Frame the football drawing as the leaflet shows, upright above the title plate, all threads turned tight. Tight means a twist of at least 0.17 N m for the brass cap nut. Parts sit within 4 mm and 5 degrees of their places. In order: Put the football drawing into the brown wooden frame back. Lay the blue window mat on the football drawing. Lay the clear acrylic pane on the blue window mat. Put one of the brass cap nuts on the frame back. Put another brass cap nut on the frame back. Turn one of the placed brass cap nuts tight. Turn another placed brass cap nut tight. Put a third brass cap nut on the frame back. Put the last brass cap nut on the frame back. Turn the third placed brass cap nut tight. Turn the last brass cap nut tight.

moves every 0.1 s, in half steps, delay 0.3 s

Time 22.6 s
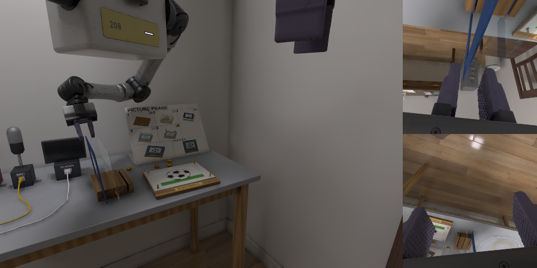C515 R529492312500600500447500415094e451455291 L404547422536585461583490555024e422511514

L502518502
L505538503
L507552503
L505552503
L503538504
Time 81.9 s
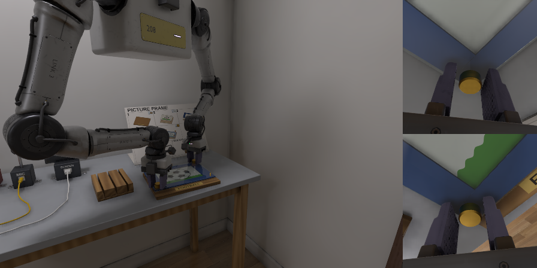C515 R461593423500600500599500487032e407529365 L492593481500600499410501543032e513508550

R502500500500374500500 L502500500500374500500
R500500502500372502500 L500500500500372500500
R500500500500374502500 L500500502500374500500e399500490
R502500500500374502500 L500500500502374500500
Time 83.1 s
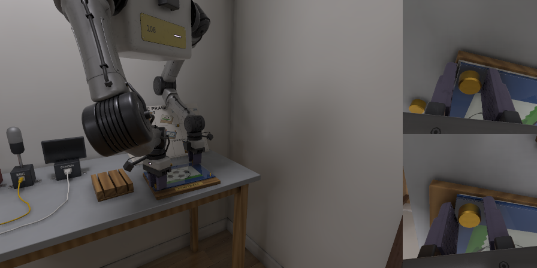C515 R461593423501600500418501557032e463520346 L492593482500600501562501421032e451507539

R498500500
hold
hold
R500500500500508500500 L500500500500508500500
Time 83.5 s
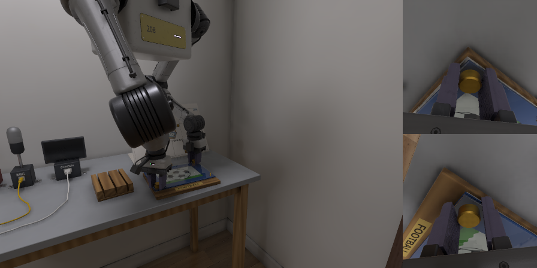C515 R461593423500600500404500527025e474516349 L492593481500600501584501445024e440506530

R500500502500550500500 L500500498500550500500e545504545
R500500502500596500500 L500500498500596500500
R500500502500622500500 L500500498500622500500
R500500502500628500500e387534492 L500500498500626500500e624506575
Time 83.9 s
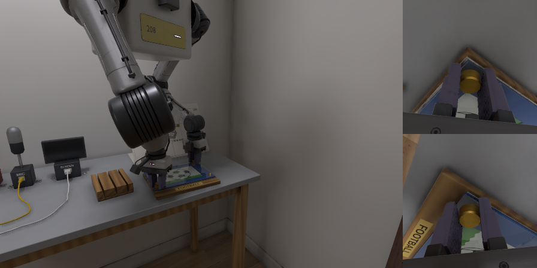C515 R461593423500600500405500531023e473516349 L492593481500600501581501441023e441507530

R500500502500628500500 L500500498500628502500
R500500502500628500500 L500500498500628502500
R500500502500630500500 L500500498500628500500
R500500502500630500500 L500500500500626500500
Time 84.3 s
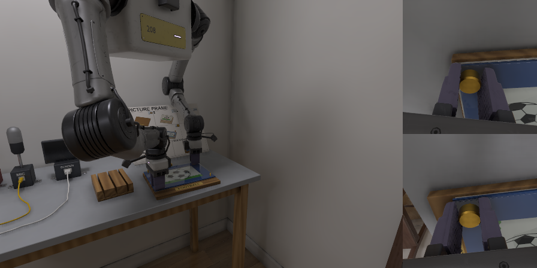C515 R461593423500600500459500591023e455523346 L492593481501600501511501401023e461508545

R500500502500628500500 L500502500500626500500
R500500502500628500500 L500502500500628500500
R500500502500630500500 L500500500500628500500
R500500502500630500500 L500500500500626500500
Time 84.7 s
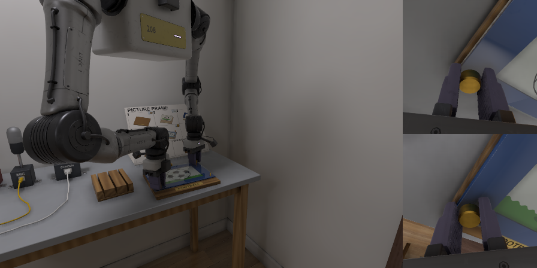C515 R461593423500600500546500589023e434527349 L492593481501600500429501430023e485508553

R500500502500628500500 L500500500500626500500
R500500502500628500500 L500500500500626500500
R500500502500630500500 L502500500500628500500
R500500502500628500500 L502500500500626500500
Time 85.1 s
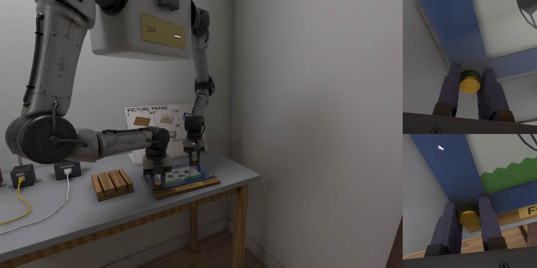C515 R461593423500600500598500520023e417529357 L492593481501600499401501512023e504508552

R500500502500628500500 L502500500500628500500
R500500500500622500500 L502500500500620500500
R498500500500584500500 L502500500500582500500
R498500500500548500500 L502500500500546500500
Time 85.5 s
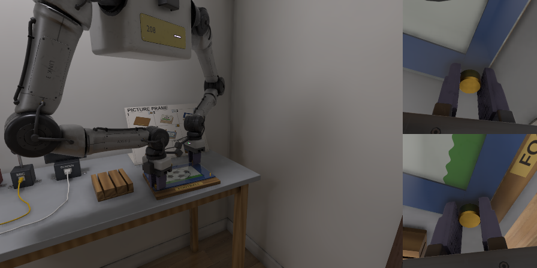C515 R461593423500600500577500436023e402529370 L492593481500600499447501585023e518508549

R500500500500558500500 L502500500500556498500
R500500500500590500500 L500500500500586498500e542500474
R500500500500606500500 L500502500500602500500
R500500500500604500500 L500502500500602500500
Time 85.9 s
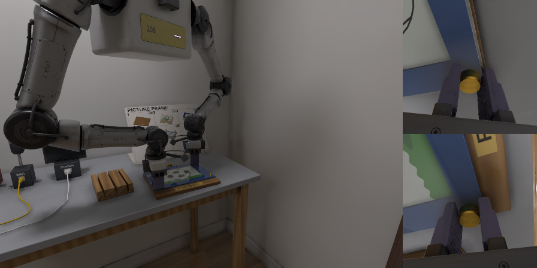C515 R461593423500600500534500406023e394527381 L492593481499600499498501600023e526508545

R500500500500590500500e479480575 L500500500500592500500
R500500500500574500500 L500500500500576500500
R500500500500546500500 L502500500500546502500
R500500500500520500500 L500500500
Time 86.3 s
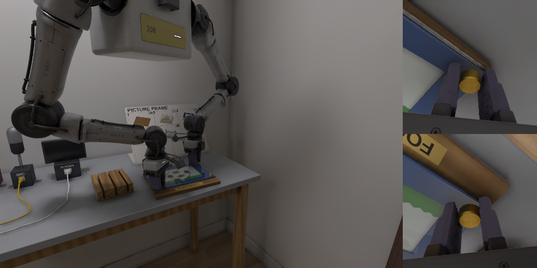C515 R461594423500600500465500406024e387524396 L492593481500600500561500579024e535508539

hold
hold
L500500500500502500510
L500500500500502500509
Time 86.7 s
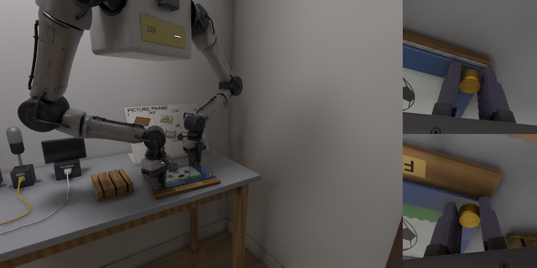C515 R461594423500600500442500419024e385522405 L492593481499600500580501560024e539508536

hold
hold
hold
hold
L500490500500488500503
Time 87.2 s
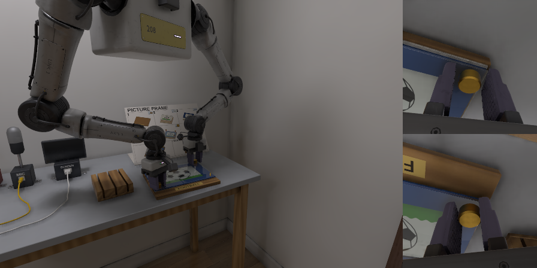C515 R461594423500600500442500419024e385522405 L492593481499600500581501559033e539508536

L500474500500468500500
L486464501500444500500
L464464503500424498500
L436474504500410500500
L414486506500404500500
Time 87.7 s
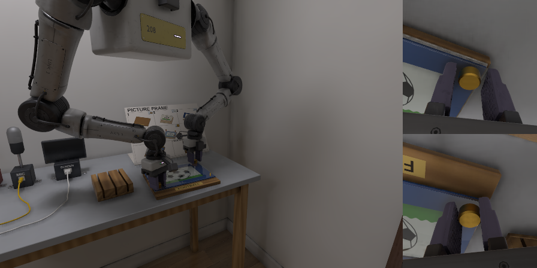C515 R461594423500600500442500419024e385522405 L492591481499600500575501567033e538507537

L404498508500404500500
L400502508500406500500
L418510507500418500500
L442524505500438500500
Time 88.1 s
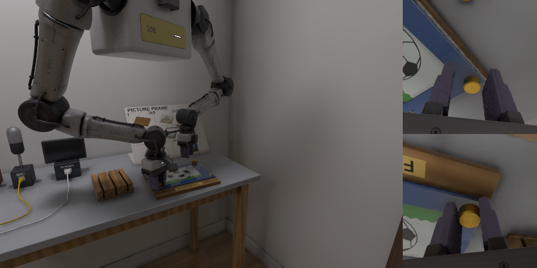C515 R461594423500600500442500419024e385522405 L481586482499600499525501597036e526509544

L468530504500462498500
L486524501500482500500
L496512501500492500500
L500506500
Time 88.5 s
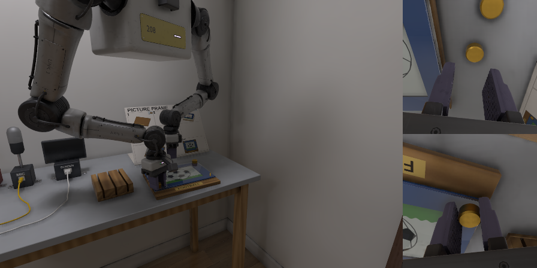C515 R461594423500600500442500419024e385522405 L464588484500600499468500595036e507513547

L498502500
hold
hold
hold
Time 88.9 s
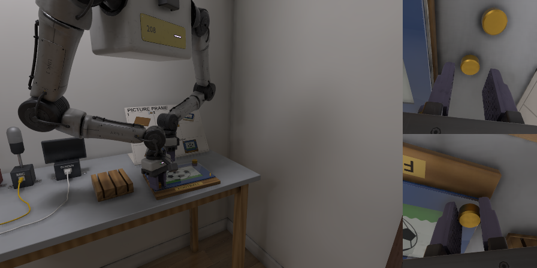C515 R461594423500600500442500419024e385522405 L462591484500600499459501591036e504513547

L502520500
L502540500
L502542500
L500528500
L500514500
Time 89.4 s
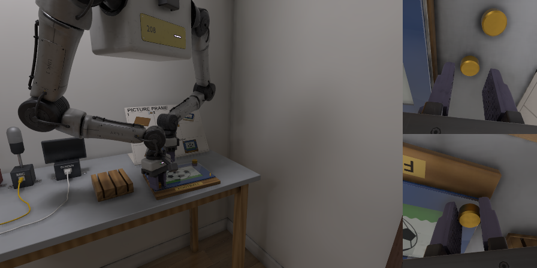C515 R461594423500600500442500419024e385521405 L462593484500600499460501591036e504514546

hold
L500500500
L500500500500500500464
hold
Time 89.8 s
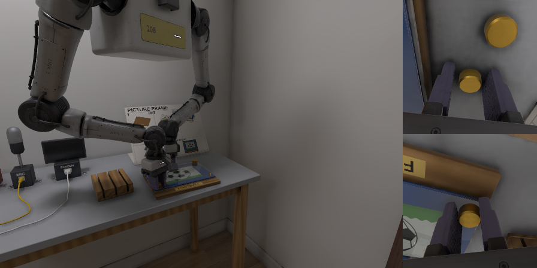C515 R461594423500600500442500419024e385522405 L462599484500600499460501591036e503516544

L500502500
hold
hold
hold
hold
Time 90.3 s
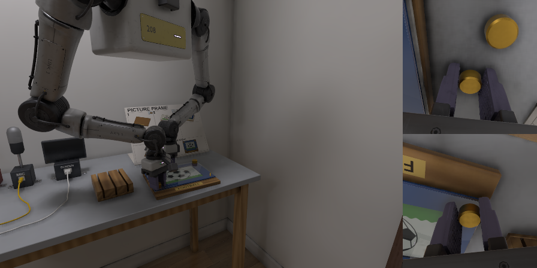C515 R461594423500600500441500419024e385522405 L462599484500600499460501591024e503516544

hold
R500500500500500500510 L500482500500474500500
R500500500500500500509 L500464500500446500500
L502448502500420500500
L512444500500406500500
L532450496500400500500e474470533
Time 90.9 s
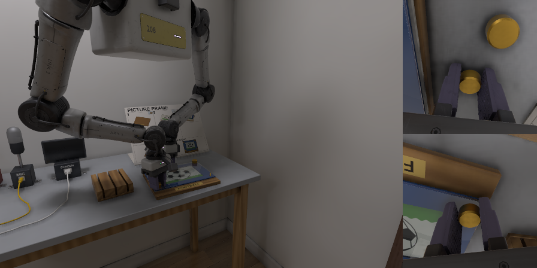C515 R461594423500600500441500419024e385522405 L463598483500600499454501589024e503515545

R500496500500498500503 L558462493500402500500
R502478500500482500500 L587480488500406498500
R501458504500460500500 L605490487500408500500
R495446527500430500500 L612496481500406500500
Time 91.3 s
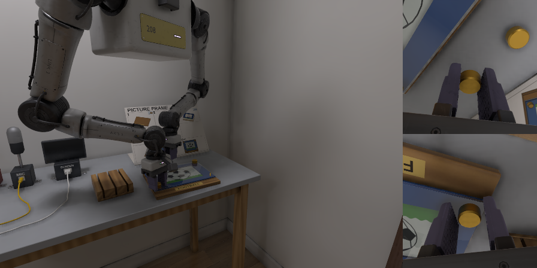C515 R461594423500600500441500419033e385521405 L465588483500600499411500545024e496509552

R486446557500408500500 L611496475500404500500
R478466591500402500500e521516472 L597496464500402500500
R472488615500404500500 L582496450500400500500
R470500625500406500500 L563498435502398498500
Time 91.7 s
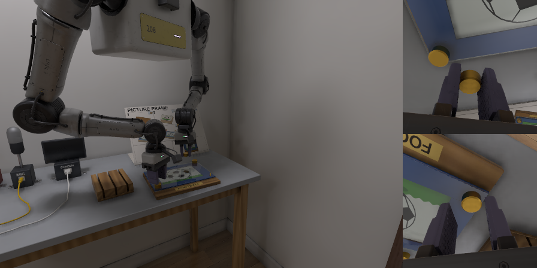C515 R461586425500600500465500406036e385522400 L485585481500600500402500480024e497506555

R469500628500406500500 L547498424502398498500e431560421
R470500625500406500500 L531496413500398500500
R472500623500408502500 L524496410500400500500
R476506614502416502500 L518500419500408500500
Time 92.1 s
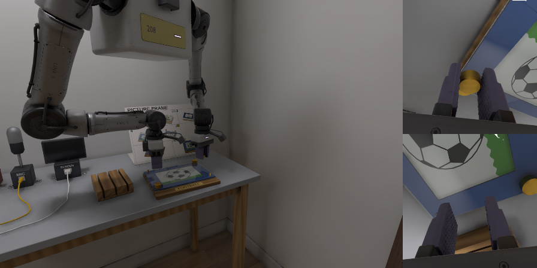C515 R456582447500600500533500405036e390525398 L503584471500600500438501421024e489513548

R477514598502426502500 L514504432500420498500
R486534568502446500500 L508510458500444498500
R493546538500466500500 L503512483500468500500
R499542514502484502500 L502508498500486500500
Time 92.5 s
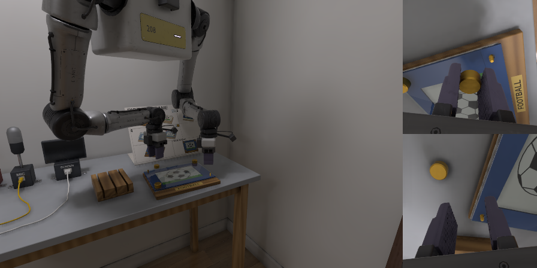C515 R450582471500600499583500444036e401528406 L508584454500600501504501400024e473524526

R501526506502494502500 L500504500
hold
R500504502500500500500
hold
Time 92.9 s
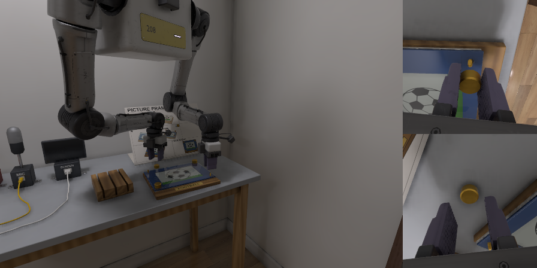C515 R447590481500600500595500470036e408530411 L509586449500600501532501405024e467527517

hold
hold
hold
L500504500
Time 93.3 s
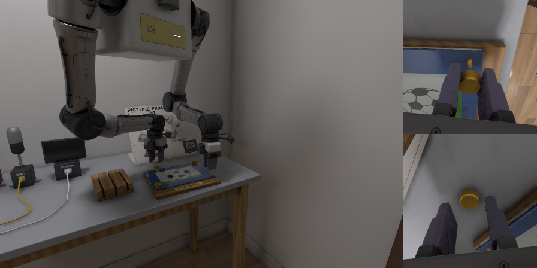C515 R448591481500600500596500471036e409530411 L509586448500600501532501405024e466527517

L502508502
L502512502
L502512502
L500512500
L500512500
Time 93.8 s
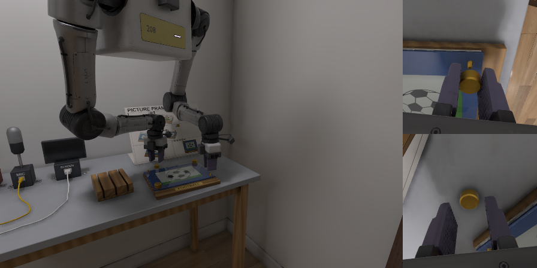C515 R448591481500600500596500471036e409530411 L509587448500600501532501405024e467527517

L500512500e507502503
L500512500
R500500500 L500512500
L500512500
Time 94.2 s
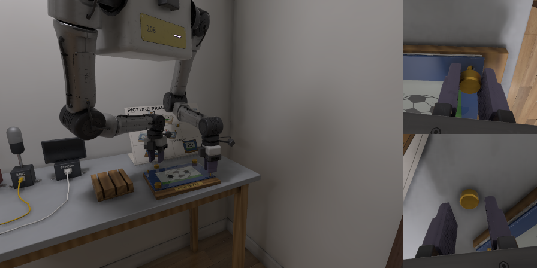C515 R448591481500600500596500471036e409530411 L509590448500600501532501405024e467527516

L500512500
L500512500
L500508500
L500500500
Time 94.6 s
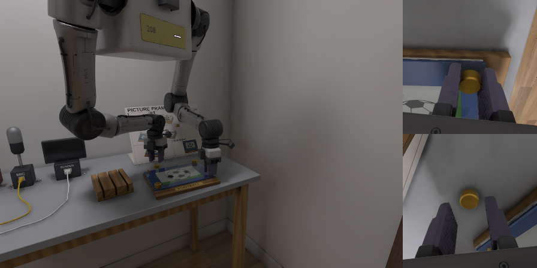C515 R448591481500600500596500471036e409530411 L509592449500600501532501405024e468527516

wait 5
R500520500
R498540500
R500542498
R500528498
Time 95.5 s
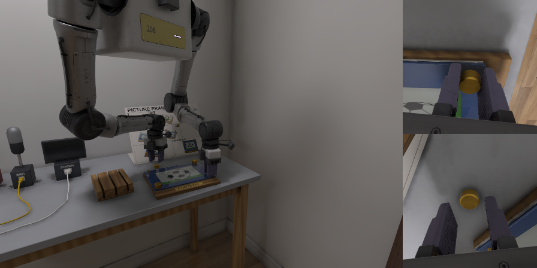C515 R448591481500600500596500471036e409530411 L509593449500600500532500405023e468527516

R500514498
R500506500
hold
R500500500500500500464
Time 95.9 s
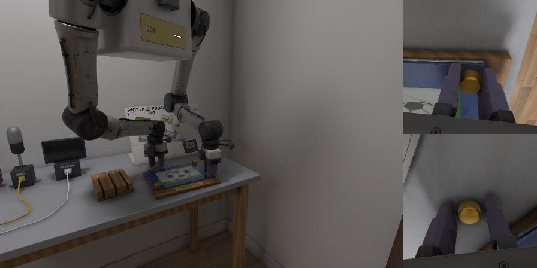C515 R448598481500600500596500471036e411530412 L509593449500600501532500405023e468527516

hold
hold
R500502500
hold
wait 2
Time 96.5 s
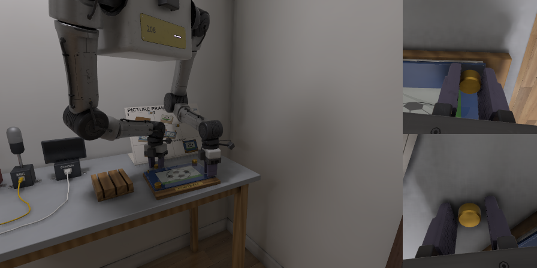C515 R447599481500600500596500471036e411530412 L509593449500600500532500405023e468527516

hold
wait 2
R500484500500472500500
R500466500500444500500
R502452500500418500500
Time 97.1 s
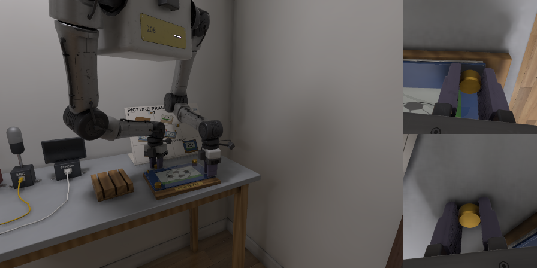C515 R447599481500600500596500471024e411530412 L509593449500600500532500405023e468527516

R499448496500404500500
R500454490500396500500
R497464482500394500500e563516454
R498476476500396500500
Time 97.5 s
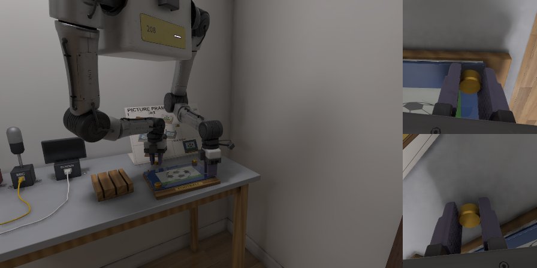C515 R447594481500600500600500504024e414532408 L509593449500600500532500405023e468527516

R497486470500396500500
R496492466500396502500
R495496462498396502500
R495496460498396500500
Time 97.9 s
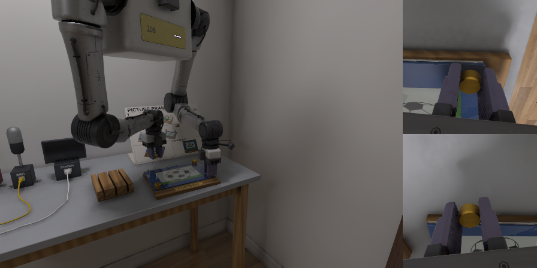C515 R447586478501600500571500570024e426535399 L509593449500600500532500405023e468527516

R495496462500394500500
R495496462500394500500
R495496462500396502500
R495496462500396502500e576480472
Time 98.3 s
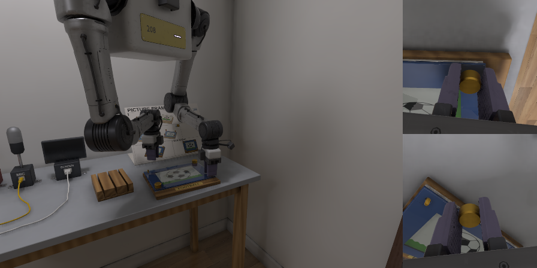C515 R446585470500600499505501600024e440535389 L509593449500600500532500405023e468527516

R495498462500396500500e556482471
R496502466500402500500e553482478
R495504471500410500500e561478487
R499508482500434500500e551482499
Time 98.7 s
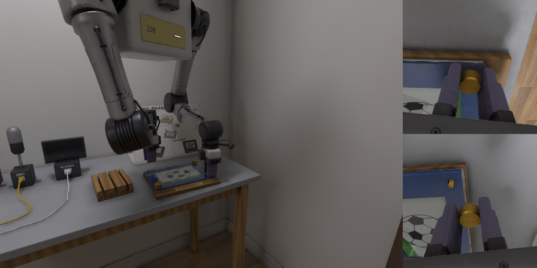C515 R445584462500600500436500577024e457532382 L509593449500600500532500405023e468527516

R499510492500460502500
R500508500500482502500
R502504500
hold
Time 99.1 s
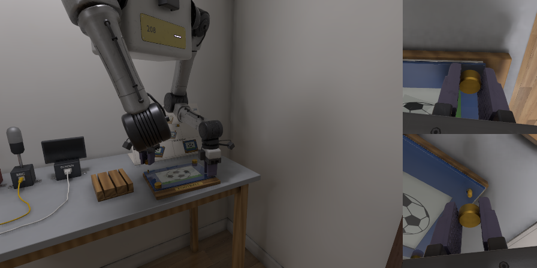C515 R444585456501600500403501526024e467528379 L509593449500600500532500405023e468527516

hold
hold
R500502500
R498506500
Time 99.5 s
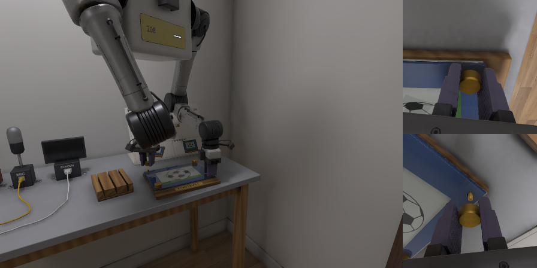C515 R444586456500600500402500518024e469527379 L509593449500600500532500405023e468527516

R498510500
R498512498
R500512498
R500512500
R500512500
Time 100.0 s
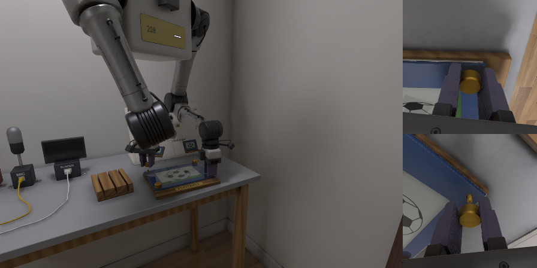C515 R444587456500600500402500518024e469528379 L509593449500600500532500405023e468527516

R500512500
R500512500
R500512500
R500512500
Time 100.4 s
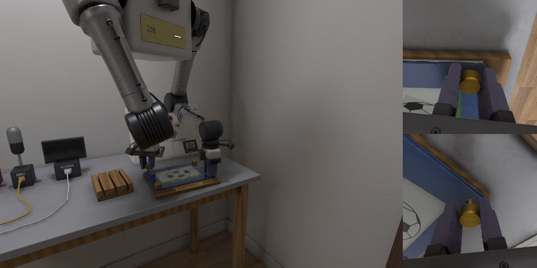C515 R444590456500600500402500518024e468528380 L509593449500600500532500405023e468527516

R500512500
R500510500
R500506500
R500500500
